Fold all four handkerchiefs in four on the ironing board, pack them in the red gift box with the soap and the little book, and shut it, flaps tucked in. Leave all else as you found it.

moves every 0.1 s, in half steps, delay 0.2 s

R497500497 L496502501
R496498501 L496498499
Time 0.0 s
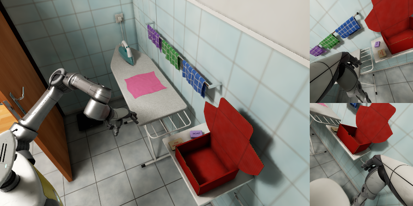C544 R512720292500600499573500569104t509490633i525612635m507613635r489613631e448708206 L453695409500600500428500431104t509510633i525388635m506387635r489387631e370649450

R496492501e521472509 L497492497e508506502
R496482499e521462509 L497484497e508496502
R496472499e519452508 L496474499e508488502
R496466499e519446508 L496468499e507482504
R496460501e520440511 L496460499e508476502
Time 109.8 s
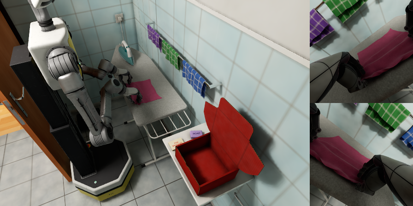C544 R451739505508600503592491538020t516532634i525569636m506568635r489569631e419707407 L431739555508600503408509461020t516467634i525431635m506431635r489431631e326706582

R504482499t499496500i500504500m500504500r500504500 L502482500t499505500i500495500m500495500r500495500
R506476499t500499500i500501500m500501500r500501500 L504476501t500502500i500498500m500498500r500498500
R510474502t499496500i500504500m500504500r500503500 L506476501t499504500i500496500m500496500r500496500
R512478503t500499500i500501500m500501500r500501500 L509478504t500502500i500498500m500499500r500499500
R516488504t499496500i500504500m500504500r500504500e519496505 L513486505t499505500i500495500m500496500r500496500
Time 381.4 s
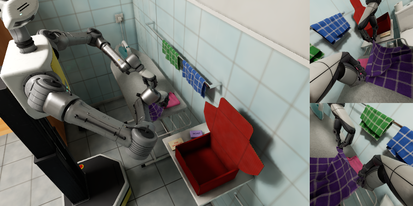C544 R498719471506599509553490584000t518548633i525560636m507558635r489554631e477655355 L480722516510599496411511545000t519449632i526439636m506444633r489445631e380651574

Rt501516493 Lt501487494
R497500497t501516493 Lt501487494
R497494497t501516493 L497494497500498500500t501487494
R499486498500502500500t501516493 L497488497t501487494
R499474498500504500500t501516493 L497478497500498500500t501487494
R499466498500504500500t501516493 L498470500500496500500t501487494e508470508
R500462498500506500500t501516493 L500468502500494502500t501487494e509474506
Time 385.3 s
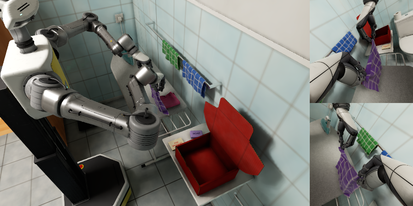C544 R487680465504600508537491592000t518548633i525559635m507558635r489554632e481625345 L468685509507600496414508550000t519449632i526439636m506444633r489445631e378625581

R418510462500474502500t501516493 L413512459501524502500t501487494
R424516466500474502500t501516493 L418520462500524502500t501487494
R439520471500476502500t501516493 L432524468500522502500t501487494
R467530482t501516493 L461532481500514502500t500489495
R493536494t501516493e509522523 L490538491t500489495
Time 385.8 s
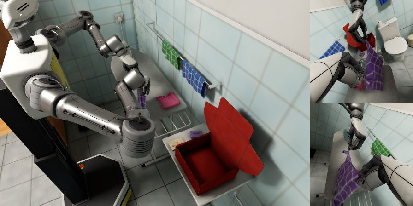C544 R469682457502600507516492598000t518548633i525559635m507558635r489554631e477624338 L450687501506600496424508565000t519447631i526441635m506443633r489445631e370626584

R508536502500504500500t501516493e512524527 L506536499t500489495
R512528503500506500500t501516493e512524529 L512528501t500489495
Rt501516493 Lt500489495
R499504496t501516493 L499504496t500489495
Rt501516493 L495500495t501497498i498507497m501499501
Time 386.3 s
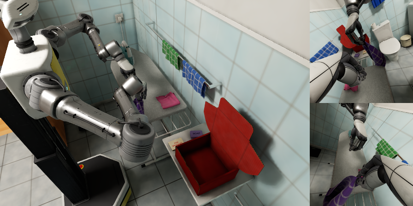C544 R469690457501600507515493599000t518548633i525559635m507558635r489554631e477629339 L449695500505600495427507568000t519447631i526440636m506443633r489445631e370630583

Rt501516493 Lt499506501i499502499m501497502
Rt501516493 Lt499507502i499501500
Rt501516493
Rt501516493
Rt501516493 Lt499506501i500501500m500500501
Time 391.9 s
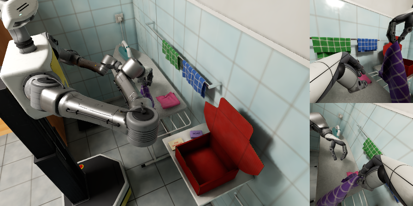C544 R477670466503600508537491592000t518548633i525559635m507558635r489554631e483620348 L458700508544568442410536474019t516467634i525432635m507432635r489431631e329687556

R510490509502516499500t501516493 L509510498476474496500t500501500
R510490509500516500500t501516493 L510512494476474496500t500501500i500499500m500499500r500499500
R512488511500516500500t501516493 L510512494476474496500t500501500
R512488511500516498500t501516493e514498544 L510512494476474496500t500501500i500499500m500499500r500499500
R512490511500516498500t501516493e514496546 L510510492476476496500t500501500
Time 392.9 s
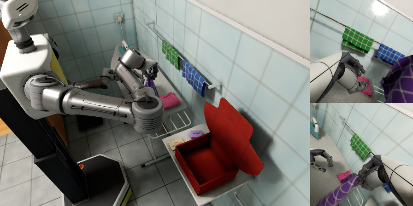C544 R484665474506600507562491578000t518548633i525559635m507558635r489554631e486620361 L465704509574538444435517426025t515470634i525429635m507429635r489428631e326713504

R514492511502516499500t501516493 L513512489476474496500t500501500
R513494513502516500500t501516493 L513512489476476496500t500501500i500499500m499499500r500499500e539500402
R514496511500516500500t501516493 L513512489478476497500t500501500e540496417
R510496509500512498500t501516493 L511506490484482498500m500499500e529498462
R503498503t501516493 Le511504525
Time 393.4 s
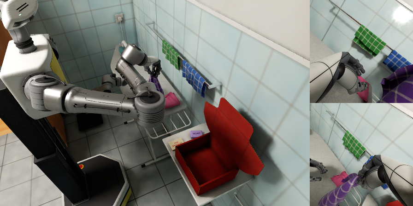C544 R489663478507599507574490567000t518548633i525559635m507558635r489554631e488620368 L469707507587523457456499410028t515471634i525427635m506428635r489427631e333714474

Rt501516493 L499500496498498500500e497508573
Rt501516493 Le495508591
Rt501516493 Le498506598
Rt501516493 Le500502605
Rt501516493 Le503498612
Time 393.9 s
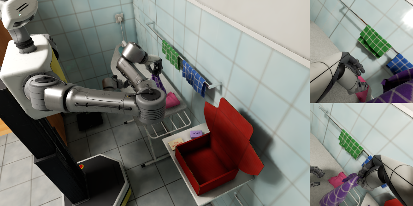C544 R489662479508599507575489565000t518548633i525559635m507558635r489554631e488620369 L470707507589521460460495408028t515471634i525427635m507427635r489427631e330714486

Rt501516493 Le507490619
R499500498t501516493 L501500496498500500500i500499500r500499500e513486612
R504500501500504500500t501516493 L503502495492494498500e518492556
R507498504500508500500t501516493 L506506493488490497500
R507498504500508500500t501516493 L507506489488488497500
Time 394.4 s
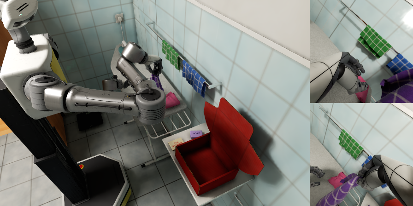C544 R490662480508599507576489564000t518548633i525559635m507558635r489554631e488620369 L470707507590520461462493408029t515471634i525427635m507427635r489426631e330713507

R506498501500508500500t501516493 L505506489490490498500t500501500m500499500
R502500500t501516493 L502504492494494501500
R500500500t501516493 L501504496496496501500
R500500500500502500500t501516493 L500502498498498500500
Rt501516493
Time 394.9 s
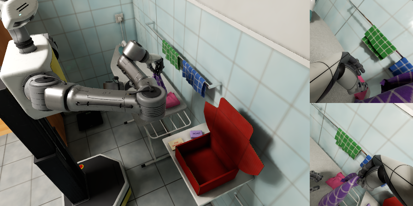C544 R492662481508599506579489560000t518548633i525559635m507558635r489554631e489620372 L472708506593516467469486406030t515472634i525426635m507426635r489426631e332714499

Rt501516493
Rt501516493
Rt501516493
Rt501516493
Rt501516493
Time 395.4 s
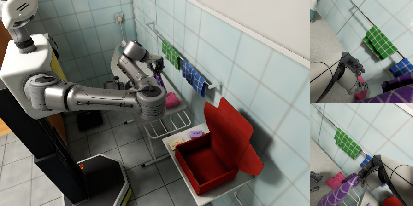C544 R492662481508599506580490560000t518548633i525559635m507558635r489554631e489620373 L472708506593516467469486406030t515472634i525426635m507426635r489426631e332714498

Rt501516493
Rt501516493
Rt501516493
Rt501516493
Rt501516493
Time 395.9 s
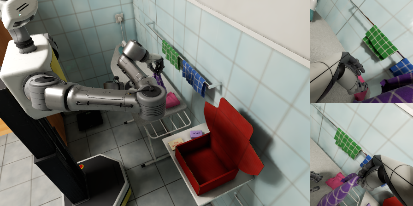C544 R492662481508599506580490560000t518548633i525559635m507558635r489554631e489620373 L472708506593516467469486406030t515472634i525426635m507426635r489426631e332714498

Rt501516493
Rt501516493
Rt501516493
Rt501516493
Rt501516493
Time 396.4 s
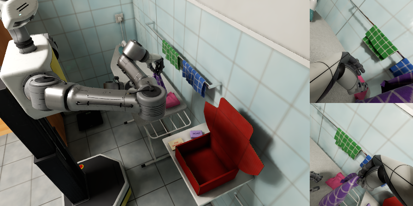C544 R492662481508599506580490560000t518548633i525559635m507558635r489554631e489620373 L472708506593516467469486406030t515472634i525426635m507426635r489426631e332714498

Rt501516493
Rt501516493
Rt501516493
Rt501516493
Rt501516493
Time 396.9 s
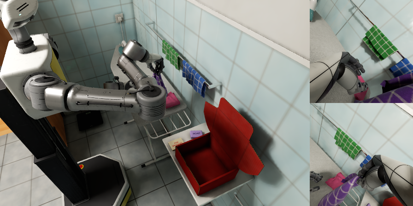C544 R492662481508599506580490560000t518548633i525559635m507558635r489554631e489620373 L472708506593516467469486406030t515472634i525426635m507426635r489426631e332714498

Rt501516493
Rt501516493
Rt501516493
Rt501516493
Rt501516493
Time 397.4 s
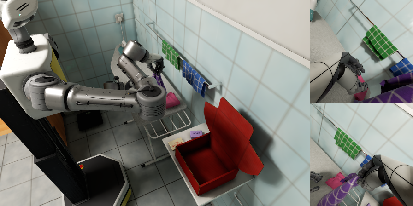C544 R492662481508599506580490560000t518548633i525559635m507558635r489554631e489620373 L472708506593516467469486406030t515472634i525426635m507426635r489426631e332714498

Rt501516493
Rt501516493
Rt501516493
Rt501516493
Rt501516493
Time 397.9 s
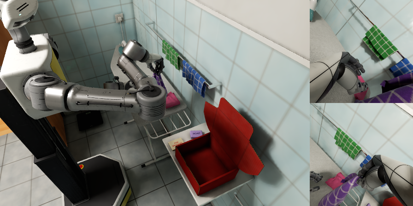C544 R492662481508599506580490560000t518548633i525559635m507558635r489554631e489620373 L472708506593516467469486406030t515472634i525426635m507426635r489426631e332714498

Rt501516493
Rt501516493 L504496499500502500500
Rt501516493 L510492500500506500500
Rt501516493 L522486503498514500500
Rt501516493 L534480506497520497500e543488596
Rt501516493 L544476506495526497500e552478613
Rt501516493 L546476505494530499500
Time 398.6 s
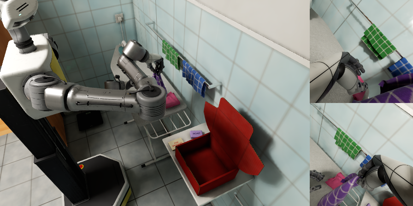C544 R492662481508599506580489560000t518548633i525559635m507558635r489554631e489620373 L476706507591515461463485408030t515472634i525426635m507426635r489426631e336713509

Rt501516493 L545476500494532499500
Rt501516493 L542480497494534499500
Rt501516493 L536486496494530499500
Rt501516493 L530492493496526499500
Rt501516493 L526496486498516500500
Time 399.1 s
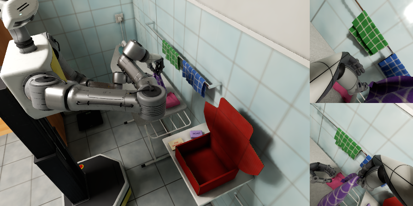C544 R492662481508599506580490560000t518548633i525559635m507558635r489554631e489620373 L487700507577509436439482423030t515472634i525426635m507426635r489426631e349705534

Rt501516493 L523500483
Rt501516493 L521502478500502500500
Rt501516493 L522502476
Rt501516493 L521502472
Rt501516493 L519506472
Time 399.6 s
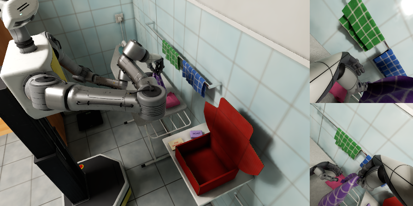C544 R492662481508599506580490560000t518548633i525559635m507558635r489554631e489620372 L494699503570507429431481430030t515472634i525426635m507426635r489426631e357703536

Rt501516493 L517504471e529500488
Rt501516493 L515506473
Rt501516493 L509506478
Rt501516493 L504504482
Rt501516493 L500502490
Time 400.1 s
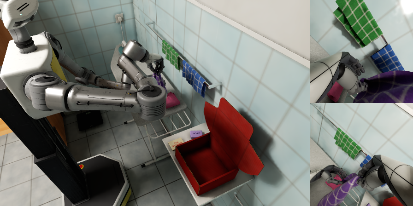C544 R492662481508599506580490560000t518548633i525559635m507558635r489554631e489620373 L499701497570507429431481430030t515472634i525426635m507426635r489426631e361704530

Rt501516493
Rt501516493
Rt501516493
Rt501516493
Rt501516493 L499500496
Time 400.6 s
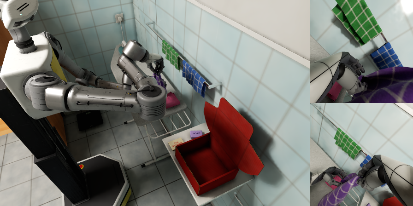C544 R492662481508599506580490560000t518548633i525559635m507558635r489554631e489620373 L500701495570508429431481430030t515472634i525426635m507426635r489426631e362705530

Rt501516493 Lt500499500i500501500m500501500
Rt501516493 L499500496t500498500r500502500
Rt501516493 L501500494t501492498i500504499m500502499r500504500
Rt501516493 L502500492t500498500i500502500m500502500r500501500
Rt501516493 L502500492t500499500m500501500r500502500
Rt501516493 Lt500494498i499503499m500502499
Rt501516493 Lt500500501i500501500m500502500
Rt501516493 Lt499500500i500501500m500501500r500503500
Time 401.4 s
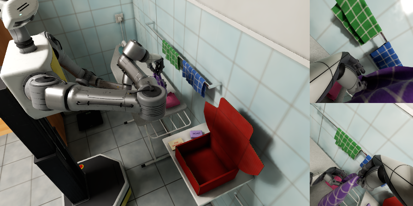C544 R492662481508599506580490560000t518548633i525559635m507558635r489554631e489620373 L501701495570508429431481430024t515468634i525429635m507428635r489429631e362705529

Rt501516493 Lt499504501i500497501m500499501r500500501
Rt501516493 Lt500499500i500502500m500502500r500502500
Rt501516493 Lt500496500m500501500
Rt501516493 Lt500501500i501500500r500501500
Rt501516493 Lt500500501i500501500m500502500
Rt501516493 Lt500496499i500503500r500502500
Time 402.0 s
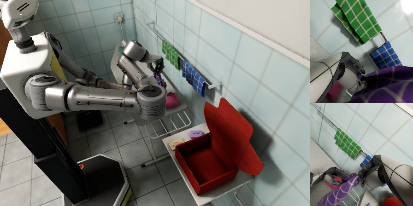C544 R492662481508599506580490560000t518548633i525559635m507558635r489554631e489620373 L500701495570508429431481430018t516465634i525432635m507431635r489432631e362705529

Rt501516493 Lt500501500i500499500m500500501r500501500
Rt501516493 Lt500498500i500502500m500502500r500502500
Rt501516493 Lt500496499i500502499m500501499
Rt501516493 Lt500501500i500499500m500501499
Rt501516493 Lt500500501i500501500m500502500
Rt501516493 Lt500495499i499503500m500502500
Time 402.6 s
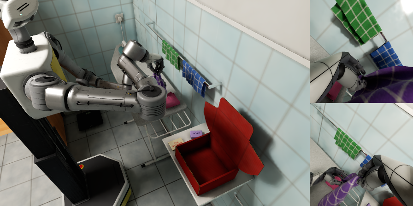C544 R492662481508599506580490560000t518548633i525559635m507558635r489554631e489620373 L500701495570508429431481430013t516463633i525434635m507433635r489434632e362705529

Rt501516493 Lt500501500i500499500m500499500
Rt501516493 Lt500499500i500501500m500502500r500502500
Rt501516493 Lm500500501r500504500
Rt501516493 Lt501492498i500504499m500502499r500504500
Rt501516493 Lt500499500i500500501m500501500r500501500
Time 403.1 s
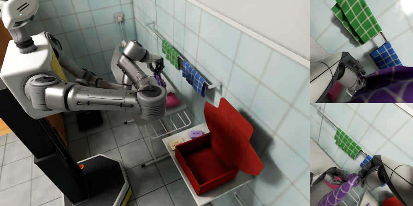C544 R492662481508599506580490560000t518548633i525559635m507558635r489554631e489620373 L500701495570508429431481430012t516463634i525435635m507435635r489436632e362705529

Rt501516493 Li500499500r500499500
Rt501516493 Lt500494498i499503499m500502500
Rt501516493 Lt500501501i500502500m500501500r500501500
Rt501516493 Lt500501500i500499500
Rt501516493 Lt500495498i500502499m500502499r500504500
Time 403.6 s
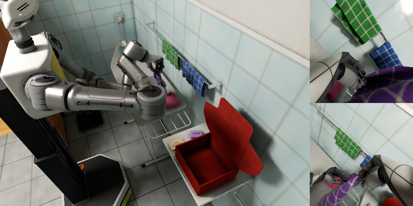C544 R492662481508599506580490560000t518548633i525559635m507558635r489554631e489620373 L500701495570508429431481430005t517459634i524437635m507437635r489437632e362705529

Rt501516493 Lt501485494i499508497m500505498
Rt501516493 Lt502482493i499510497m500506498
Rt501516493 Lt501487495
Rt501516493 Lt500488495
Rt501516493 Lt500488495r500501500
Rt501516493 Lt501487495
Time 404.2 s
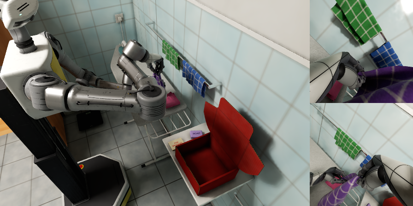C544 R492662481508599506580490560000t518548633i525559635m507558635r489554631e489620373 L500701495570508429431481430000t518452631i525438634m507441634r489442632e362705529

Rt501516493 Lt501487495i498509497
Rt501516493 Lt501487495r500501500
Rt501516493 Lt501487495m499504499
Rt501516493 Lt501487495i499510497
Rt501516493 Lt501487494i499511496r500501500
Rt501516493 Lt501487494
Rt501516493 Lt501486494m500504498r500501500
Rt501516493 Lt501486494
Rt501516493 Lt501486494
Rt501516493 Lt501486494
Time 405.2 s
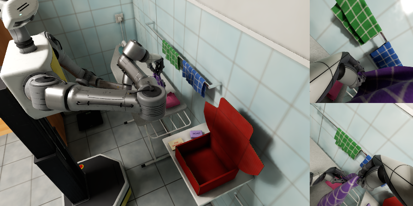C544 R492662481508599506580490560000t518548633i525559635m507558635r489554631e489620373 L500701495570508429431481430000t518451632i525439635m506442634r489444632e362705529

Rt501516493 Lt501486494
R497502495t501516493 Lt501486494
Rt501516493 L499500498502502500500t501486494
R497502493500498500500t501516493 L496498499506504499500t501486494
R498502491500496500500t501516493 L494496501510506500500t501486494
R496504489500496500500t501516493 L491496502514508501500t501486494
R495506485502494500500t501516493 L490494506518510502500t501486494
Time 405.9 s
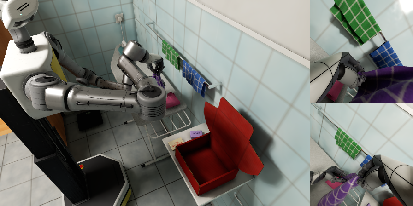C544 R492662480508599506579490561000t518548633i525559635m507558635r489554631e488620372 L500701495568510428430483431000t518451632i525439635m506442634r489444632e363703532

R493508484502494500500t501516493 L486492505522514501500t501486494
R494508482500492500500t501516493 L484490507526516502500t501486494
R494510482500492500500t501516493 L482490508528516502500t501486494
R494510480500490500500t501516493 L482486508530518503500t501487494
R492512480500490500500t501516493 L482486506530520503500t501487494
